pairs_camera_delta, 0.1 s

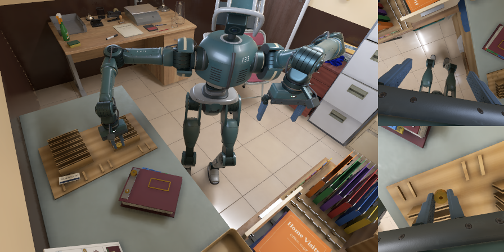R -325 85 976, 3 73 69, -87 35 -34, 25. L 295 -31 706, -8 68 73, -100 -3 -8, 110. Base. Camera 889, 8 -68 -73

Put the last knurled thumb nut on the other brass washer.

R: position x=+22 y=+44 z=-44 rotation rx=-0.2 ry=-1.5 rz=-0.7 grip=-25 | L: position x=+0 y=+0 z=+0
